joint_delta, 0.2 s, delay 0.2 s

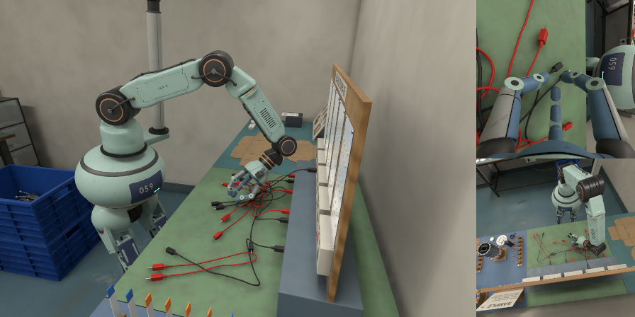R joints -29 58 81 157 -83 46, 377 130 50, -43 -63 -65, -90 20 40, 21, tips 0 -19 147, 16 9 146, -16 9 147. Torso joints 283. Base. Camera 860 -543 556, -52 75 -40, 82 57 -1

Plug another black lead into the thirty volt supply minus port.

R513484591470574522501t500500500i500500500m500500500 B500500500
